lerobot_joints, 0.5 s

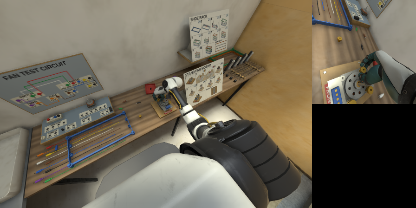R joints 15 23 89 48 -77 -44, 486 -303 891, -1 -1 -100, 72 69 -1, 21, tips 16 30 124, 24 66 125, 6 66 125, -9 41 57, -22 41 51. Torso joints 459. Base. Head -29 55. Camera 53 -38 1553, 50 -28 -82, -49 -87 0
{"j1.pos": 14.7, "j2.pos": 23.3, "j3.pos": 89.3, "j4.pos": 47.9, "j5.pos": -77.3, "j6.pos": -43.6, "grip.pos": 21, "thumb_x.pos": 16.1, "thumb_y.pos": 30.3, "thumb_z.pos": 123.6, "index_x.pos": 24.3, "index_y.pos": 65.6, "index_z.pos": 125.5, "middle_x.pos": 6.0, "middle_y.pos": 66.2, "middle_z.pos": 125.2, "ring_x.pos": -9.1, "ring_y.pos": 40.6, "ring_z.pos": 57.4, "little_x.pos": -21.6, "little_y.pos": 41.5, "little_z.pos": 51.2, "t1.pos": 458.6, "forward.pos": 0.0, "left.pos": 0.0, "turn_left.pos": 0.0, "pan.pos": -29.1, "tilt.pos": 54.9}

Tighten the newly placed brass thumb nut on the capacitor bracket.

{"j1.pos": 40.0, "j2.pos": 18.4, "j3.pos": 52.4, "j4.pos": 49.4, "j5.pos": -106.8, "j6.pos": -106.6, "grip.pos": 24, "thumb_x.pos": 15.3, "thumb_y.pos": 29.1, "thumb_z.pos": 123.8, "index_x.pos": 24.3, "index_y.pos": 65.6, "index_z.pos": 125.5, "middle_x.pos": 6.0, "middle_y.pos": 66.0, "middle_z.pos": 125.0, "ring_x.pos": -9.2, "ring_y.pos": 40.6, "ring_z.pos": 57.4, "little_x.pos": -21.5, "little_y.pos": 40.5, "little_z.pos": 52.2, "t1.pos": 458.6, "forward.pos": 0.0, "left.pos": 0.0, "turn_left.pos": 0.0, "pan.pos": -29.1, "tilt.pos": 54.9}
